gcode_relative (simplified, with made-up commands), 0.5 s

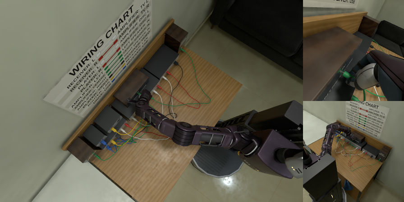R 160 -711 133, 4 -35 -94, -100 -10 0, 0, tips 13 30 105, 13 49 106, 6 38 53, -9 36 47, -18 35 43. Base. Camera 369 -467 1240, -19 -15 -97, -61 79 0

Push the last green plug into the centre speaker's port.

G91 G1 X1.2 Y-2.8 Z0.6 A0.0 B0.0 C0.0 S0.0
M100 (thumb) 0.8 6.0 -4.1
M100 (index) 1.0 -5.0 -4.1
